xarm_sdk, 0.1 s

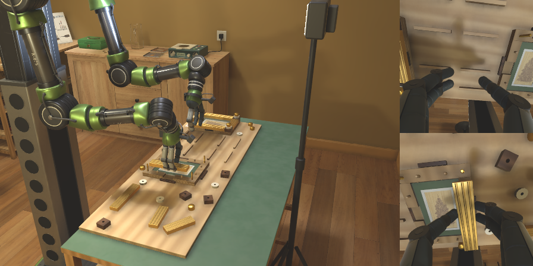R 480 -112 899, 0 0 -100, -10 -99 0, 25, tips 0 -21 145, 12 21 146, -12 21 146. L 485 143 939, 0 0 -100, -10 -100 0, 42, tips 0 30 145, 12 -30 146, -12 -29 146. Camera 888 -1212 1572, -25 87 -43, 96 27 -1
right.set_servo_cartesian([479.9, -111.7, 898.8, -179.8, -0.2, -5.7])
right.set_gripper_position(170)
right.move_thumb(0.0, -21.3, 145.1)
right.move_index(11.5, 20.6, 146.4)
right.move_middle(-11.5, 21.2, 146.1)
left.set_servo_cartesian([485.4, 142.5, 939.1, 179.9, -0.2, -5.6])
left.set_gripper_position(285)
left.move_thumb(0.0, 30.0, 145.2)
left.move_index(11.5, -29.5, 146.5)
left.move_middle(-11.5, -29.2, 146.5)

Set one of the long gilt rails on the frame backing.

right.set_servo_cartesian([479.4, -111.5, 888.2, -179.8, -0.1, -6.2])
right.set_gripper_position(70)
right.move_thumb(0.0, -10.9, 141.7)
right.move_index(11.5, 12.4, 143.6)
right.move_middle(-11.5, 13.7, 144.1)
left.set_servo_cartesian([485.7, 142.5, 939.1, 179.9, -0.2, -5.6])
left.set_gripper_position(287)
left.move_thumb(0.0, 30.3, 145.2)
left.move_index(11.5, -29.0, 146.7)
left.move_middle(-11.5, -28.6, 146.9)
